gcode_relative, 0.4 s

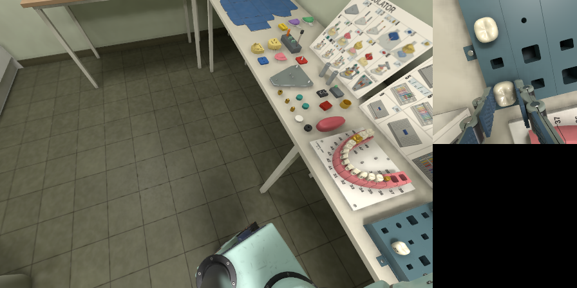R 595 -72 60, 0 1 -100, -97 23 0, 30. Base. Camera -47 192 614, 24 43 -87, 87 -49 0

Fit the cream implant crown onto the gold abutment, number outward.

G91 G1 X0.0 Y0.1 Z10.1 A0.0 B0.0 C0.0 S22.3
